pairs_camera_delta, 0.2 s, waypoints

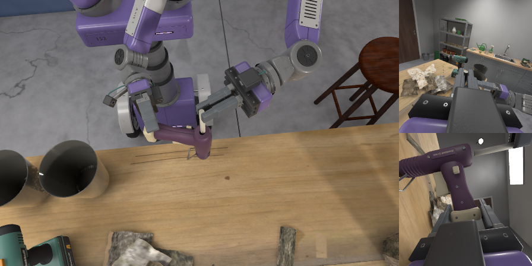R -107 -2 671, 34 87 -36, -3 -37 -93, 63. L 10 -41 542, -87 48 -16, -50 -80 33, 10. Camera 864, -3 -37 -93

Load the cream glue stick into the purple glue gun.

R: position x=+1 y=+1 z=+0 rotation rx=-0.5 ry=+0.3 rz=-0.1 grip=-9 | L: position x=-2 y=+2 z=+2 rotation rx=+0.1 ry=+0.0 rz=-0.1 grip=-9
